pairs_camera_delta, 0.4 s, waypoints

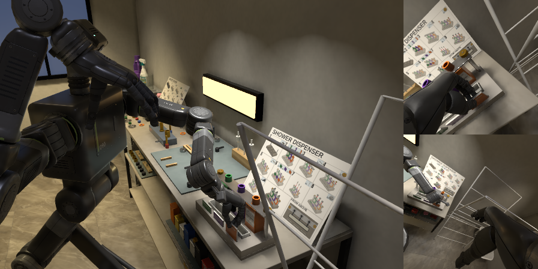R -154 -27 581, 2 93 37, 97 -11 22, 96, tips 15 -12 123, 21 106 124, 4 106 125, -13 107 122, -28 104 102. L 101 294 995, 0 94 34, -93 12 -35, 1, tips 14 -38 125, 23 -55 125, 5 -53 124, -10 -43 56, -22 -42 51. Base. Camera 736, -2 -93 -37

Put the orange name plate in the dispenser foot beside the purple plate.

R: position x=+0 y=+0 z=+0 rotation rx=-0.1 ry=+0.0 rz=-0.1 thumb thumb_x=+0 thumb_y=+0 thumb_z=+0 | L: position x=+1 y=+20 z=+8 rotation rx=+0.6 ry=-0.1 rz=+0.1 thumb thumb_x=+0 thumb_y=-12 thumb_z=-4 index index_x=-1 index_y=+4 index_z=-1 middle middle_x=+0 middle_y=+8 middle_z=-4 ring ring_x=+0 ring_y=+0 ring_z=+0 little little_x=+1 little_y=+1 little_z=+1 | base forward=+0 left=+0 turn_left=+0.0
